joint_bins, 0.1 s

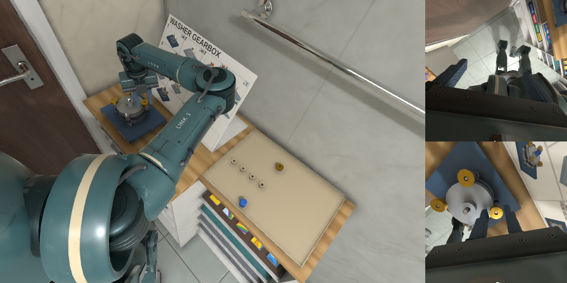R joints 92 34 -98 87 -89 83 -146, 518 -161 89, 1 0 -100, 31 -95 1, 32. L joints 166 54 -110 110 -33 115 -119, 240 243 453, 0 0 -100, 0 -100 0, 110. Torso joints 373. Base. Camera -56 -344 679, 57 -7 -82, -2 -100 8

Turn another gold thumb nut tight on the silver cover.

128 128 128 128 128 128 128 30 128 128 128 128 128 128 128 255 128 128 128 128
